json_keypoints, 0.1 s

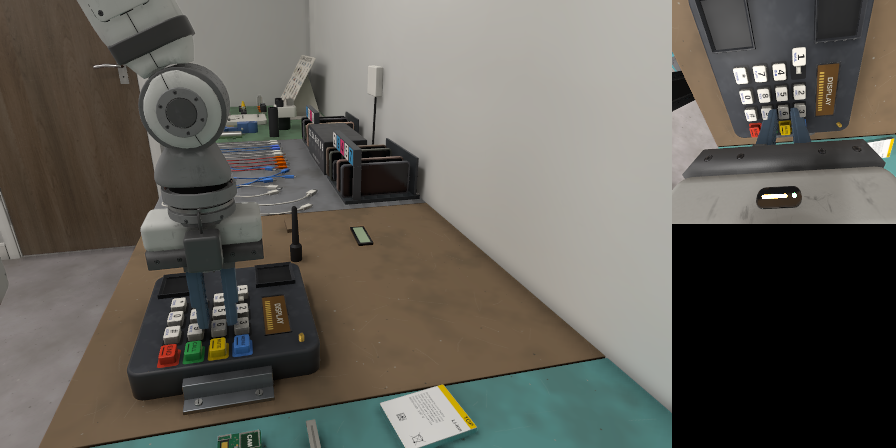R 419 -98 61, 0 0 -100, 97 -23 0, 19. Base. Camera 370 -506 339, 39 83 -40, 90 -43 0
{"arm": {"points": [418.2, -97.6, 180.9, 399.6, -93.2, 60.8, 437.6, -102.3, 60.9]}, "base": [0.0, 0.0, 0.000]}

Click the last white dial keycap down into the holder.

{"arm": {"points": [428.8, -100.5, 180.9, 410.7, -96.3, 60.8, 448.6, -105.3, 61.1]}, "base": [0.1, 0.0, 0.000]}
